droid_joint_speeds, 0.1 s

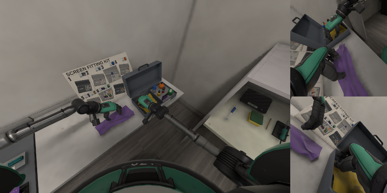R joints 16 21 -45 86 22 -11 -1, 508 20 30, 46 32 -83, 61 56 55, 6, tips 15 36 125, 21 57 125, 4 58 125, -13 58 122, -28 60 109. L joints 27 62 -54 111 65 -40 -14, 399 174 57, 0 -1 -100, -61 80 -1, 54, tips 15 -12 124, 21 -81 125, 4 -81 125, -13 -81 122, -28 -84 110. Torso joints 352. Base. Camera 93 -4 605, 64 -3 -77, -5 -100 0

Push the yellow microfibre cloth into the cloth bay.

[0.00, 0.00, -0.01, -0.03, 0.00, 0.03, 0.00, 0.94, 0.000, 0.000, 0.000, 0.000, 0.000, 0.000, 0.000, 0.000, 0.000, 0.000, 0.000, 0.000, 0.000, 0.000, 0.000, 0.00, 0.00, 0.00, 0.00, 0.00, 0.00, 0.00, 0.44, 0.000, 0.000, 0.000, 0.000, 0.000, 0.000, 0.000, 0.000, 0.000, 0.000, 0.000, 0.000, 0.000, 0.000, 0.000, 0.000, 0.000, 0.000, 0.00]
